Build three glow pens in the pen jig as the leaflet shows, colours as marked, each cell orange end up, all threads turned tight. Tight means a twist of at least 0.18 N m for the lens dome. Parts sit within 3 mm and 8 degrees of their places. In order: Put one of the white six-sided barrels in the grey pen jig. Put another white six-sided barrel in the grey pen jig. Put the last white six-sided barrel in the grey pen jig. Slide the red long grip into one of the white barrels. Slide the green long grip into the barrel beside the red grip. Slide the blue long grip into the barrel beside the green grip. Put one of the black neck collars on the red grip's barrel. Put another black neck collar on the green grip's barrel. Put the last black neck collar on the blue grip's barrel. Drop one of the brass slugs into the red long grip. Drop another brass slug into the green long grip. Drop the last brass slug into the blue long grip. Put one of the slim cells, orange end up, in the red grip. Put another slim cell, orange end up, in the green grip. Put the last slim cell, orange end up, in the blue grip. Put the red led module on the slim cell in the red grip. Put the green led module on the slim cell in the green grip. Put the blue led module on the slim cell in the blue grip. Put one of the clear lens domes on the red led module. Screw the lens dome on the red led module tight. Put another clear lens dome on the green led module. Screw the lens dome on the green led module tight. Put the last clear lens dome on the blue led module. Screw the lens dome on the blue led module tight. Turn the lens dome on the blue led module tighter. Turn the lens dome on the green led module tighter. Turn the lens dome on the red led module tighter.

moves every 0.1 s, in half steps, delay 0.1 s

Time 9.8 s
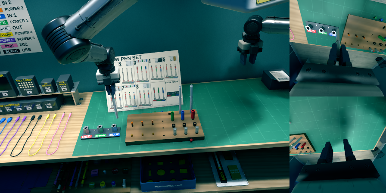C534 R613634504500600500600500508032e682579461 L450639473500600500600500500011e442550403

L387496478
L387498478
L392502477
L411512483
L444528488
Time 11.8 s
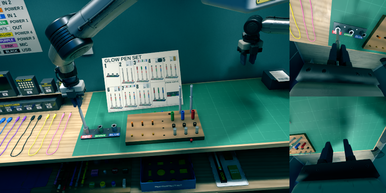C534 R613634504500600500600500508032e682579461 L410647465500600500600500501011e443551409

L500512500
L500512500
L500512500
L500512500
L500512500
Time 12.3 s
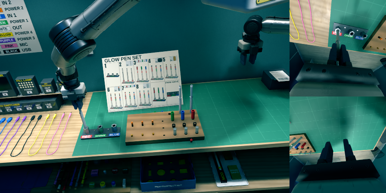C534 R613634504500600500600500508032e682579461 L410650465500600500600500501011e444553411

L500512500
L500512500
L500508500
hold
hold
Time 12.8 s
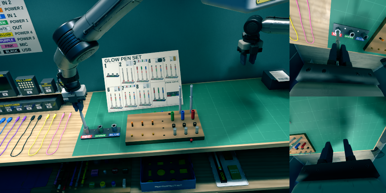C534 R613634504500600500600500508032e682579461 L410653466500600500600500501011e446555413

L501504499500500500517
hold
hold
hold
hold
hold
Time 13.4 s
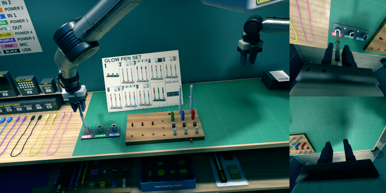C534 R613634504500600500600500508032e682579461 L411654465500600500600500501028e446556413

L500492500
L499468501
L504444501
L532438508
L568450513e480460461
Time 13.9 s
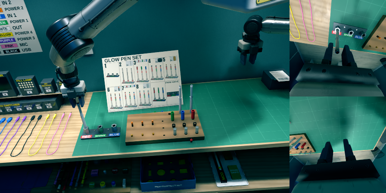C534 R613634504500600500600500508032e682579461 L411646466500600500600500501028e443552409

L599472516
L610488519
L617500521
L618500522
L618500522
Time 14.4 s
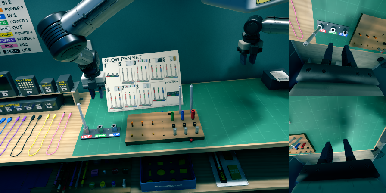C534 R613634504500600500600500508032e682579461 L437641470500600500600500501028e441547403

L616500522
L617500524
L616498522
L617498521500502500500
L614498521e525536532
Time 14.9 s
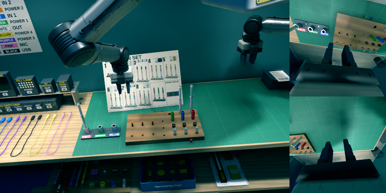C534 R613634504500600500600500508032e682579461 L464640474500600500600500501028e445554405

L616500522e528538537
L614498523
L616498522
L617498521
L617500521
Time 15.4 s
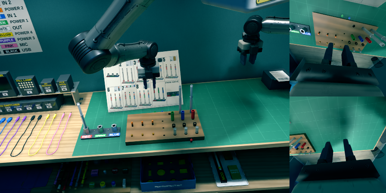C534 R613634504500600500600500508032e682579461 L497640480500600500600500500028e453565414

L616498522
L614498521
L607502519e558538546
L578518514499502499500
L542526509
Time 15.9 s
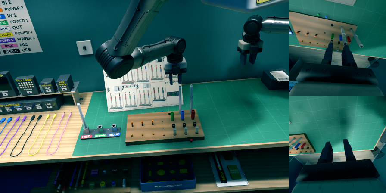C534 R613634504500600500600500508032e682579461 L524640484500600500600500500028e469577426

L516522502
hold
hold
hold
L500522500
L500544500
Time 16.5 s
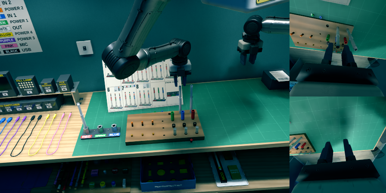C534 R613634504500600500600500508032e682579461 L529643485500600499600500499028e473580428

L501554499
L499546499
L499526499
L500510500
hold
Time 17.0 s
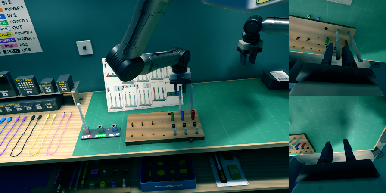C534 R613634504500600500600500508032e682579461 L529654485500600499600500499028e477582428

hold
L500498500500500500481
hold
hold
hold
hold
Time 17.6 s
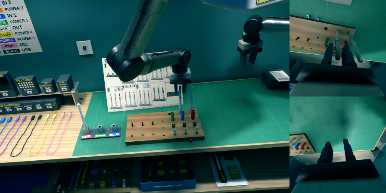C534 R613634504500600500600500508032e682579461 L529654485500600499600500499026e477582428

hold
hold
hold
L500496500
L500474500500500500497
L493452498
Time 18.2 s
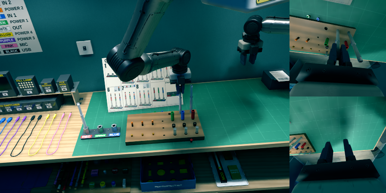C534 R613634504500600500600500508032e682579461 L529654485500600499600500499011e477582428

L461448494
L425458486
L401472478500500500500e430454462
L394480477
L392486477
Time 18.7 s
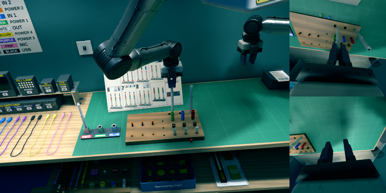C534 R613634504500600500600500508032e682579461 L517643482500600500600500499011e465575423

L392488477
L392488477
L392488477
L392490477
L392492477
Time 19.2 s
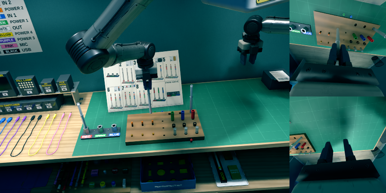C534 R613634504500600500600500508032e682579461 L489639477500600500600500499011e451562411

L392494477e465450467
L392496477e471454473
L392498477e476460475
L392500477e481464477
L392500477
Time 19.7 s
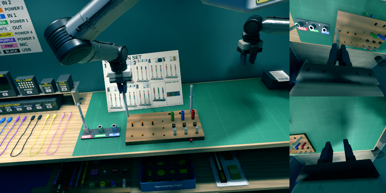C534 R613634504500600500600500508032e682579461 L461638472500600500600500499011e443551403

L392500477
L392502477
L399506478
L430518484
L463532491
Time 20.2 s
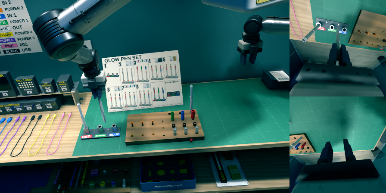C534 R613634504500600500600500508032e682579461 L433639466501600500600499499011e440545400

L492528497
L499512499
hold
hold
L501502501501500501500
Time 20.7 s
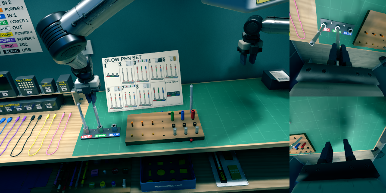C534 R613634504500600500600500508032e682579461 L428643465500600500600500499011e441547402

L500504503503500503500
hold
hold
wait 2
L500502503
L500506503
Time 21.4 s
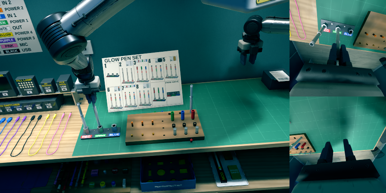C534 R613634504500600500600500508032e682579461 L428644466499600501600501499011e441547402

L501508501
L501510499
L501514499
L501500499
hold
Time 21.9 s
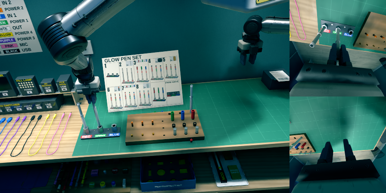C534 R613634504500600500600500508032e682579461 L428644466499600501600501499011e441548402

hold
hold
hold
hold
L500496500
L500492500
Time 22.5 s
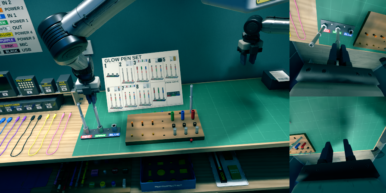C534 R613634504500600500600500508032e682579461 L428644466499600501600501499011e441548402

hold
hold
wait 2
L501502501
L501506501
L501510501
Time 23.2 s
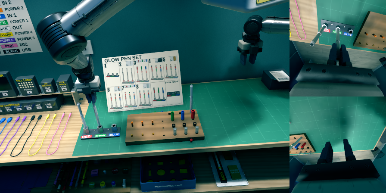C534 R613634504500600500600500508032e682579461 L428643466499600501600501499011e441547402

L501512499
L500500500
hold
hold
L500500500
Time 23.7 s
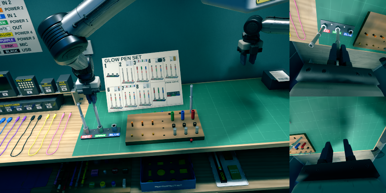C534 R613634504500600500600500508032e682579461 L428644466499600501600501499011e441548402

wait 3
L500496500
L500494500
L500494500
hold
hold
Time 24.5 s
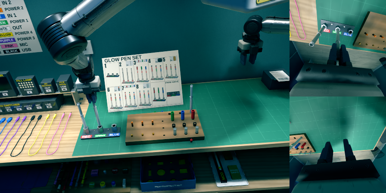C534 R613634504500600500600500508032e682579461 L428643466499600501600501499011e441547402

hold
L499500499
L499502499
L500506497
L501510499
L500512500
L500512500
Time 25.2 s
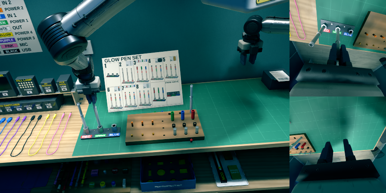C534 R613634504500600500600500508032e682579461 L428644466499600501600501499011e441548402

L500512500
L500512500
L500514500
L500512500
L500512500
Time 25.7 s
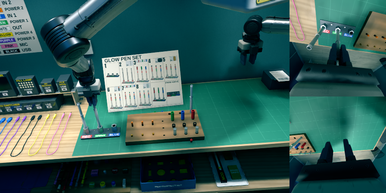C534 R613634504500600500600500508032e682579461 L428648466499600501600501499011e442550403

L500512500
L500512500
L500512500
L500512500
L500512500
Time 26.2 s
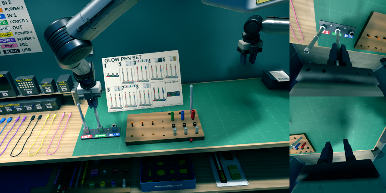C534 R613634504500600500600500508032e682579461 L428650466499600501600501499011e443552404

L500512500
L500508500
L500504500
L500500500
hold
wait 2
